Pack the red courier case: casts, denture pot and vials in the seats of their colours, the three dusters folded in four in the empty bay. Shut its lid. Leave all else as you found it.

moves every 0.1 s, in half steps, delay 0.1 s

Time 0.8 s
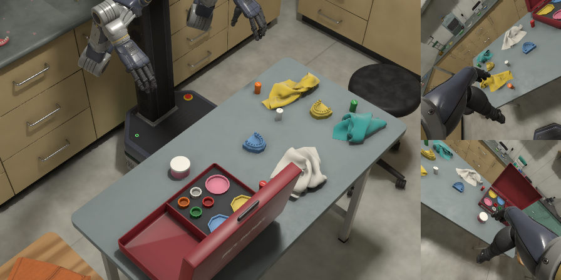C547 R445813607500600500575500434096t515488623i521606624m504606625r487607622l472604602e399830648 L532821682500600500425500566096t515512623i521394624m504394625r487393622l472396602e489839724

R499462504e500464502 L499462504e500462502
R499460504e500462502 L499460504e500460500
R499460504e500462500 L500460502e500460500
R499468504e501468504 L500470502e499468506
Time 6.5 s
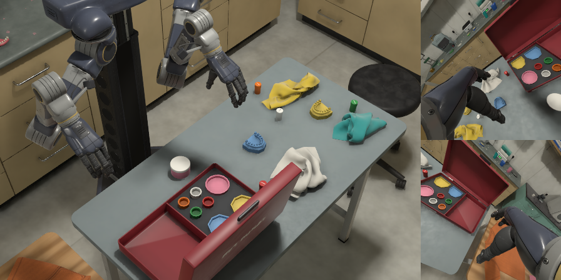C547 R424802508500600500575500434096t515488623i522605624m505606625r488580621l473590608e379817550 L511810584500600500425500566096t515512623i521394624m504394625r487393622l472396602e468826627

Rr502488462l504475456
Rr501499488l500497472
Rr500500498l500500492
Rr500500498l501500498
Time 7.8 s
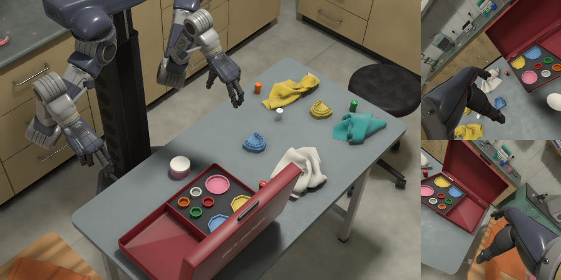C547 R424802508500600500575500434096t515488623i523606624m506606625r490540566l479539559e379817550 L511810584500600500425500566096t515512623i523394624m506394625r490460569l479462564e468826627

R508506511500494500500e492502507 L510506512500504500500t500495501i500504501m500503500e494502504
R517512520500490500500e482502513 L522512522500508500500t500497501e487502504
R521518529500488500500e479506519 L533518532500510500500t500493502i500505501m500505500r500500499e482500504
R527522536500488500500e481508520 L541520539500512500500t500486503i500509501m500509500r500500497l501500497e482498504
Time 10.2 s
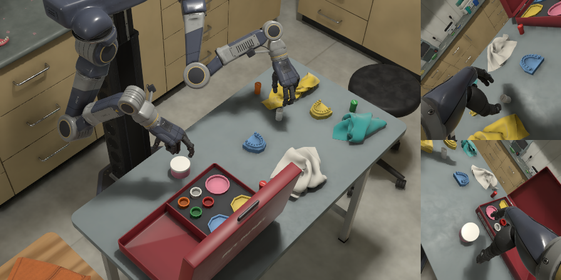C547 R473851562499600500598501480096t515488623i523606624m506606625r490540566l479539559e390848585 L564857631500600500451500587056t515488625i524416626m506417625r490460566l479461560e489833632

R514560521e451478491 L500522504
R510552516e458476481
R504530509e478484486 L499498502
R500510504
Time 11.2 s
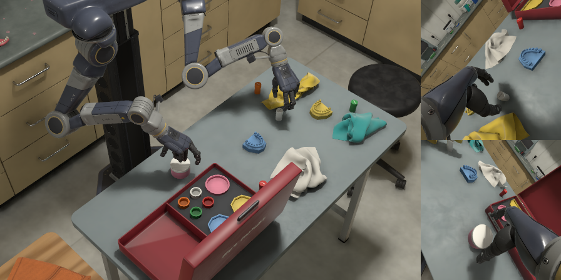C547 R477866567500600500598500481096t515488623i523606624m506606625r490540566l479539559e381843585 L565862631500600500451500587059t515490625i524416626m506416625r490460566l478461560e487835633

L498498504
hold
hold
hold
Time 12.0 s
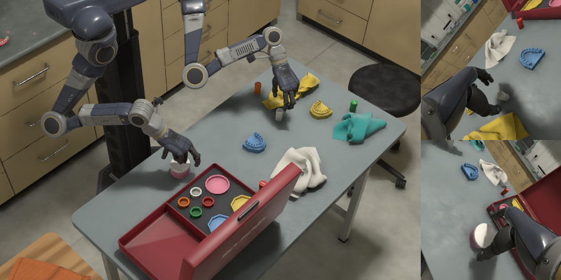C547 R477870567500600499598500481095t515493624i523601626m506604625r490540565l479539559e378841582 L565862632500600500451500587059t515490625i524416626m506416625r490460566l478461560e487835633

R498538499t500501500i500499500m500497500r500500501l500500501e480474472
R500530500t500507501i500499500m500497500r500499500l501500500e487478473
R499516502t500498499i501503499r500500501l500500501e496486482
hold
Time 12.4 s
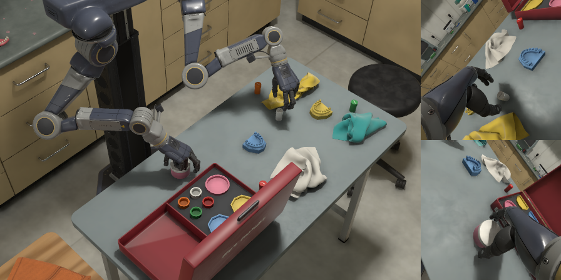C547 R477877567500600500598500481086t515498625i523598626m506600625r490540566l479539559e374836575 L565862632500600500451500587059t515490625i524416626m506416625r490460566l478461560e487835633

hold
hold
Rt500505500i500496500m500496500
Rt500513500i500488500m500488500
Rt500513500i500488500m500488500
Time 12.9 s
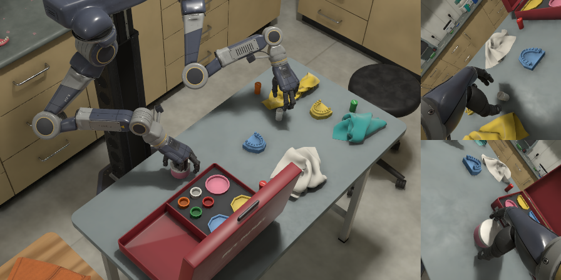C547 R477878567500600500598500481088t515496624i524598625m506599625r490540566l478539560e373835575 L565862632500600500451500587059t515490625i524416626m506416625r490460566l478461560e487835633

Rt500512500i500489500m501488500
Rt500505500i500495500m501490500
Rt499500500i499500500m500495500
Rt500508500i499498500m500499500r500500499l501500499
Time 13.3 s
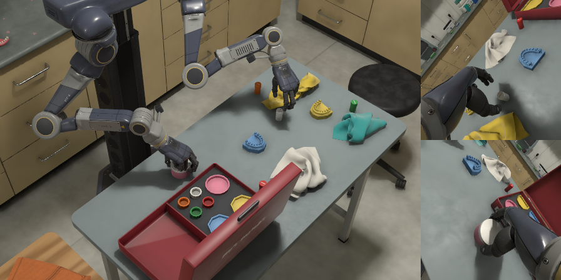C547 R477878567500600500598500481062t515508624i524586625m507585626r490540566l478539560e373835575 L565862632500600500451500587059t515490625i524416626m506416625r490460566l478461560e487835633

Rt500517499i499494500m500496499r500500497l501500497
Rt501524497i500490499m500492498
Rt501521497m500490498r500500497l501500497
Rt502521497i499488499m500489498r500500497l501500497
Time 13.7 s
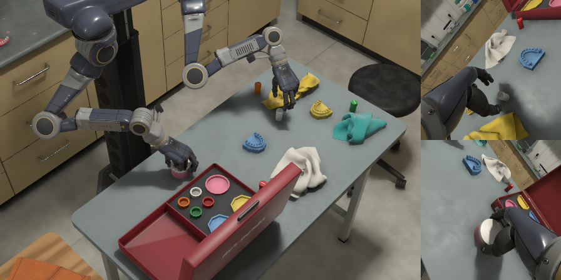C547 R477878567500600500598500481060t515511624i524585625m506585625r490540563l479539557e373835575 L565862632500600500451500587059t515490625i524416626m506416625r490460566l478461560e487835633

Rr500500497
Rr500500497l500500498
R499496502
R499482502m499489498r500501497l500501498e503490481
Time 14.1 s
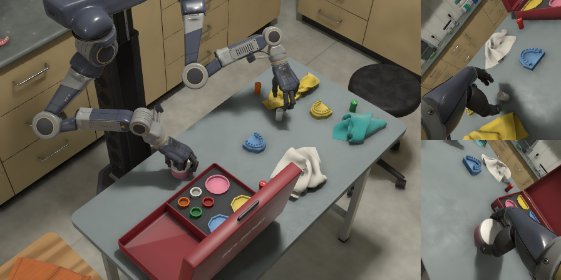C547 R477878567500600500598500481060t515511624i524585625m507585625r491540560l479539554e373835575 L565862632500600500451500587059t515490625i524416626m506416625r490460566l478461560e487835633

R502466501e505482464
R503452499e510486467
R503444499r499501499l500501499
R503444499
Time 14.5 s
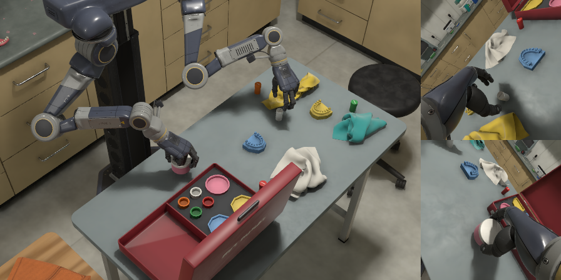C547 R477870567500600500598500481059t516511624i523585625m506585625r491541557l479540552e374832570 L565862632500600500451500587059t515490625i524416626m506416625r490460566l478461560e487835633

R508450497
R529464483r500501499l500501499e546514476
R549478469e566518471
R565486461
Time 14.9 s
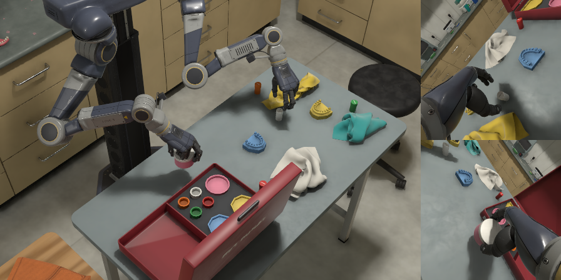C547 R482860564500600500598500481059t516511624i523585625m506585625r490542557l478542551e380833565 L564862632500600500451500587059t515490625i524416626m506416625r490460566l478461560e487835633

R571490457500500500500
R566494457
R560500461
R554504464
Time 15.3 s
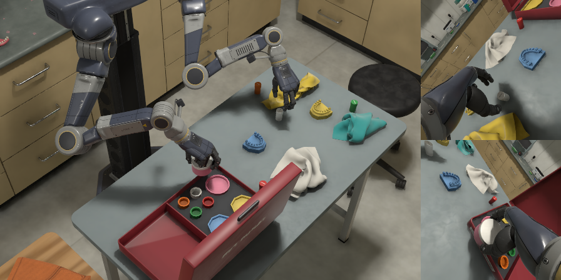C547 R497859554500600501598501481059t516511624i523585625m506585625r490542556l478542551e396833555 L565862632500600500451500587059t515490625i524416626m506416625r490460566l478461560e487835633

R550506467
R543508472e534482477
R533510479
R515514488
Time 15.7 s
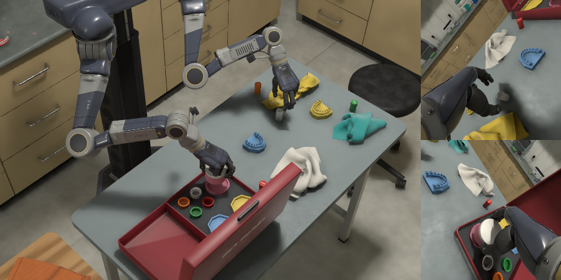C547 R507861547500600501598501481059t516511624i523585625m506585625r490542556l478542551e406830550 L565862632500600500451500587059t515490625i524416626m506416625r490460566l478461560e487835634

R503520499
R498522504
R497520501 L499498502
R497512501
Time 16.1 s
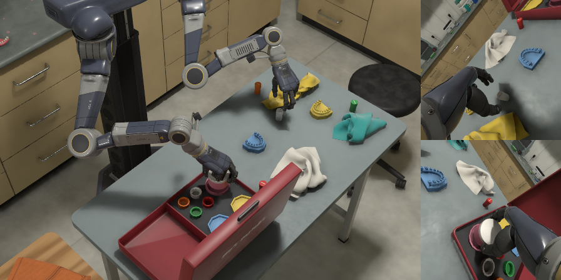C547 R509865546500600500598500481059t516511624i523585625m506585625r490542556l478542551e407831550 L565862632500600500451500587059t515490625i524416626m506416625r490460566l478461560e487835634

hold
hold
hold
R499502502
R499506502t500521498m501490499r500501499
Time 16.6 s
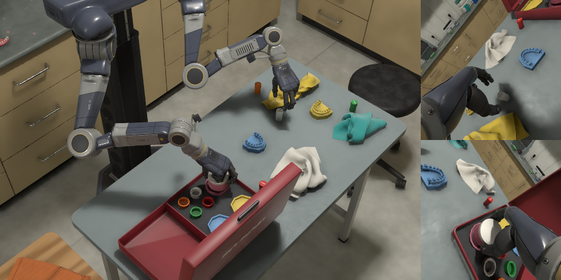C547 R508866546500600500598500481059t516511624i523585625m506585625r490542556l478542551e406831551 L565862632500600500451500587059t515490625i524416626m506416625r490460566l478461560e487835633

R497510501
R496510503
R498510504
R499510502
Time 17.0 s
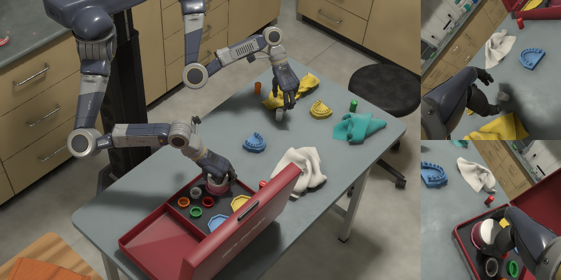C547 R508869546500600500598500481060t515511625i524585625m507585625r490543556l478542551e406832552 L565862632500600500451500587059t515490625i524416626m506416625r490460566l478461560e487835633

R499508502
R499506502
R499506502
hold
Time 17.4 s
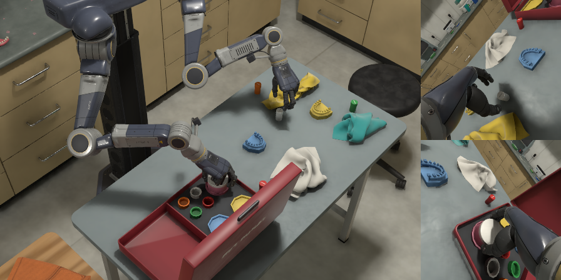C547 R508870546500600500598500481060t515511625i524585625m507585625r490543556l478542551e406833553 L565862632500600500451500587059t515490625i524416626m506416625r490460566l478461560e487835633

hold
Rt501511499i499494500m500495499
Rt500501500i500500501m500500501
Rt500499500i500502500m500502500
Rt500498500i500503500m500503500
Rt500497500i500504499m500504499
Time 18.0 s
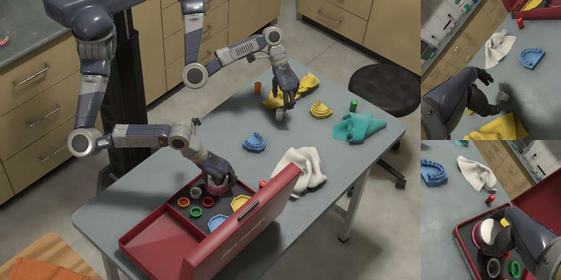C547 R508871546500600500598500481063t514509625i524586626m507586626r490543556l478542551e406833553 L565862632500600500451500587059t515490625i524416626m506416625r490460566l478461560e487835633

Rt500492500i500506500m500506500r500499502l500499501
Ri500504500m500504500r500498506l501497503
Rt501496500r500499504l500499504
Rr500497504l500499503
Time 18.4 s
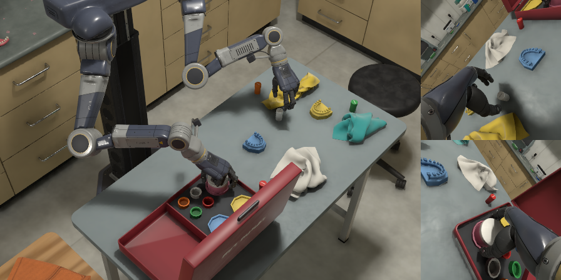C547 R508871546500600500598500481075t514502625i524592625m507592625r490542558l478540552e405833553 L565862632500600500451500587059t515490625i524416626m506416625r490460566l478461560e487835633

Rr500499505l500501504
Rl501499504
Rr500501503l501499504
Rr500500502
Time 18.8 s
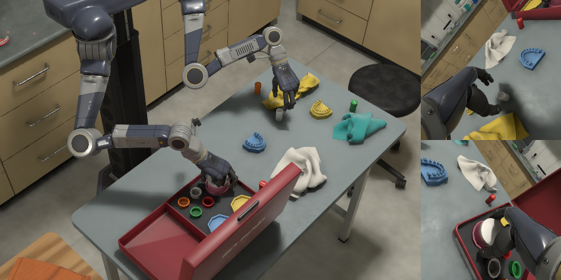C547 R508871546500600500598500481076t515501625i524592625m507592625r490540564l479540557e405833553 L565862632500600500451500587059t515490625i524416626m506416625r490460566l478461560e487835633

Rl500500501
hold
R499486502
R499462502
R499446502
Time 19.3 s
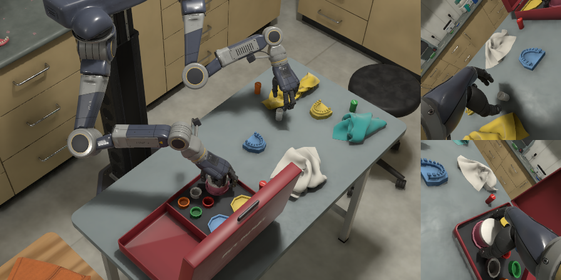C547 R508870546500600500598500481076t515501625i524592625m507592625r490540566l479539559e406833553 L565862632500600500451500587059t515490625i524416626m506416625r490460566l478461560e487835633

R498442504e509474473
R499456502
R499480502
hold
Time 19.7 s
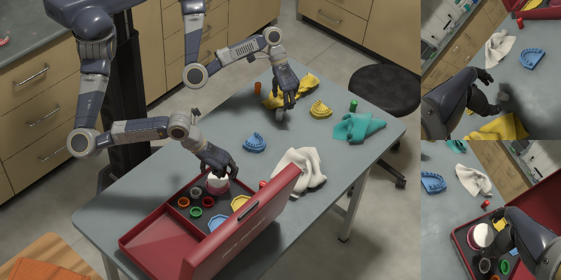C547 R508859546500600500598500481076t515501625i524592625m507592625r490540566l479539559e407829548 L565862632500600500451500587059t515490625i524416626m506416625r490460566l478461560e487835633

R499498502
hold
R517496502500504500500i500499500m500499500
R547492501500512500500t500506501i500496501m500497500r500500499l500500499
R571490502500516500500t500503500i500496500r499500500l501500500
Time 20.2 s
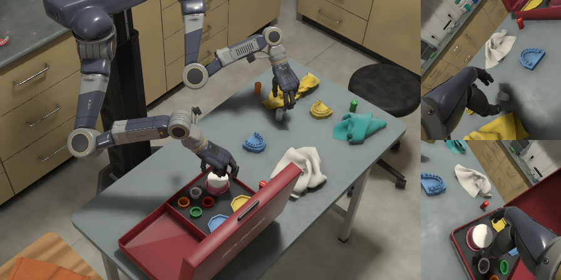C547 R510858546500600500598500480076t515501625i524592625m507592625r490540566l479539559e409828548 L565862632500600500451500587059t515490625i524416626m506416625r490460566l478461560e487835633

R589488502500518500500t500503500i500495500m500495500l500500501
R589494502498516499500t500506499m500495500l500500501
R577510503498514499500t500502500i500495500m500495500e574480499
R568524503499512497500t500503500i500495500m500495500e563486507
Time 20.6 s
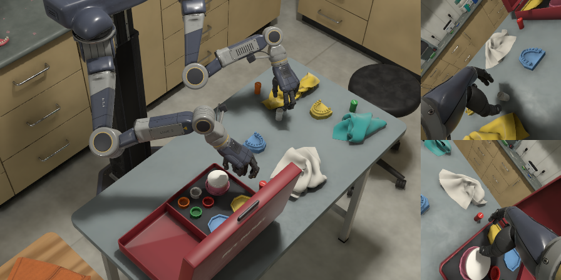C547 R527857546500600501595501468065t515507625i524587625m507587625r490540566l479539560e427824545 L565862632500600500451500587059t515490625i524416626m506416625r490460566l478461560e487835633

R563532503499510497500t499500500i500499500m500499500r501500500
R555534503498510499500t500506500i500499500m500498500r501500499l500500499
R544532502498512499500t500501500i500497500m500496500r500501500l501500500
R529520501t500504500i500496500
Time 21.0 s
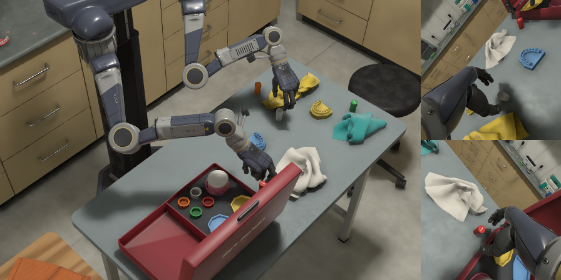C547 R542863547500600500592501460059t515510625i524583625m507583625r490540566l479539560e440821548 L565862632500600500451500587059t515490625i524416626m506416625r490460566l478461560e487835633

R511508501501504498500t500504500
Rt500513499i500495500m500495499r500500497l500500498
R497498501498500499500t500501500i500499500m500499500r500499500l499500500
R497498501m500501500r500500501l500500501
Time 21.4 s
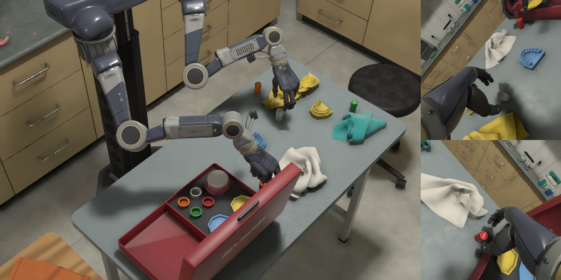C547 R546866547500600501590500456047t515517625i524579625m507578625r490541566l479539559e443821550 L565862632500600500451500587059t515490625i524416626m506416625r490460566l478461560e487835633

Ri500502500l500500501
R497506501t500499500i500501500m499500500
R497514501i500499500m500499500
R497524501t500504500i500498500r500500499
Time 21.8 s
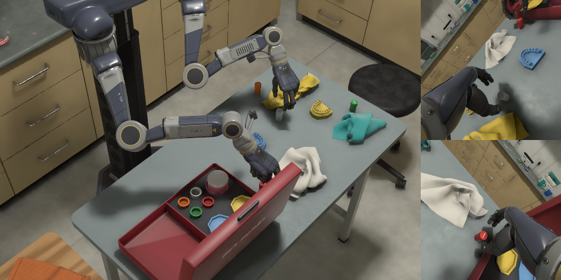C547 R546867547500600500590500456049t515515625i524579625m506579625r490540566l478539560e443822550 L565862632500600500451500587059t515490625i524416626m506416625r490460566l478461560e487835633

R499532502t500508499i500496500m500497500r500500497l501500498
R499532502t500502500i500499500m500499500r500500499l501500500
R497528501t500499500i500499500m500499500r500500501
R497518501t500497500l500500501
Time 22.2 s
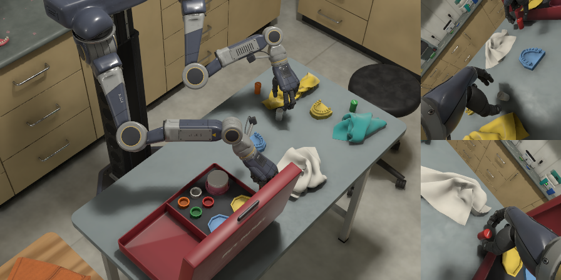C547 R546873547500600500590500456041t515520624i524576625m506577625r490540565l479539559e443824551 L565862632500600500451500587059t515490625i524416626m506416625r490460566l478461560e487835633

R497508501
hold
hold
hold
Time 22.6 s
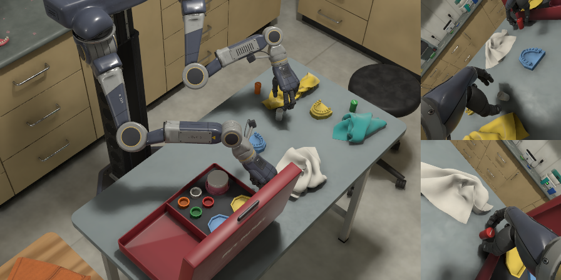C547 R545876546500600500590500456044t515517624i524576625m506577625r490540566l479539560e443825552 L565862632500600500451500587059t515490625i524416626m506416625r490460566l478461560e487835633

Rt500508500i500491500m500492500
Rt500512500i500488500m500488500
Rt500511500i500487500m500488500
R499498502t500510500i500494500m500489500
Rt500503500i500496500m500495500
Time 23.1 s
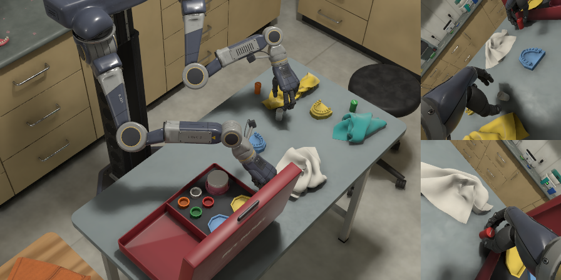C547 R545876546500600500590500456023t515527624i524565626m506566625r490540566l479539560e443825552 L565862632500600500451500587059t515490625i524416626m506416625r490460566l478461560e487835633

Rt500501499m500500499
Rt501505498i499495498m500498498r500500499l500500499
Rt501510497i499494498m500496498r500500497l500500497
Rt501511497l501500497
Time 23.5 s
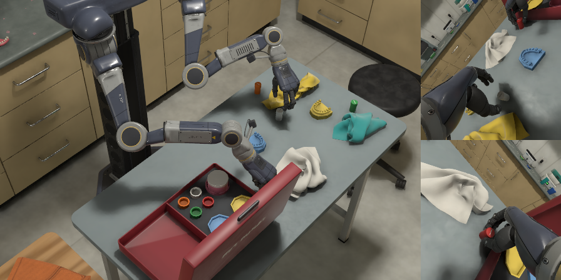C547 R546876546500600500590500456020t515527624i524563626m507563625r490540566l479539560e443825552 L565862632500600500451500587059t515490625i524416626m506416625r490460566l478461560e487835633

Rt501508498i499495499m500498499r500500497
Rr500500497l501501497
hold
Rr500500497l500500498
